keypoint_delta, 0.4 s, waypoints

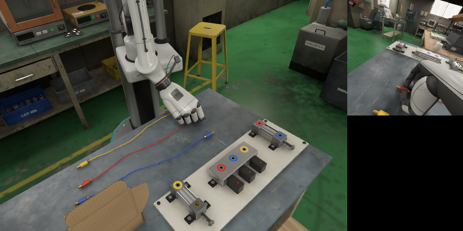R 44 658 737, 25 95 20, 62 0 -78, 0, tips 24 51 154, 26 79 156, 9 62 95, -14 58 85, -30 58 76. Base. Camera 1476, -4 65 76, 100 6 0

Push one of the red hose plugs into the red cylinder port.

R499491500t504520490i504482490m500502496r499502496l500501497 B500500500
